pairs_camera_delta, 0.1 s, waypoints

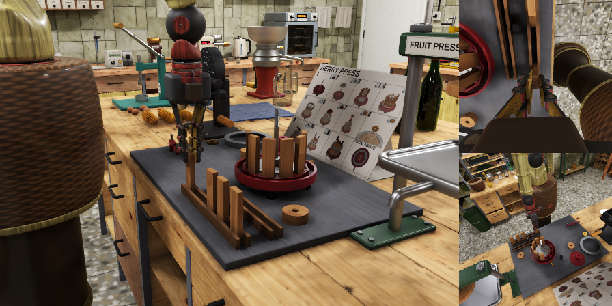R -91 -1 940, 0 95 31, -90 14 -42, 11. Base. Camera 1234, 0 -95 -31

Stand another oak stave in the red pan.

position x=+0 y=-29 z=-9 rotation rx=+0.0 ry=+0.0 rz=-0.2 grip=-11 | base forward=+0 left=+0 turn_left=+0.0
